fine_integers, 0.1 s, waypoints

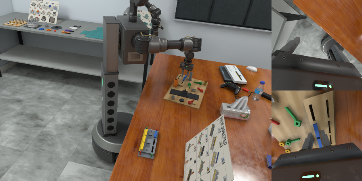R 539 -56 65, 0 0 -100, -79 61 0, 30. L 401 477 192, 0 0 -100, 0 -100 0, 110. Base. Camera -354 -1650 975, 23 82 -53, 97 -23 7
53855,-5570,6454,-13914,28166,-12,2982,40059,47676,19211,31413,2,-1,11000,0,0,0

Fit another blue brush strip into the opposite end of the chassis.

53865,-5542,4882,-14151,28051,-15,2982,40005,47661,19245,31415,1,-2,11000,-2,-6,10
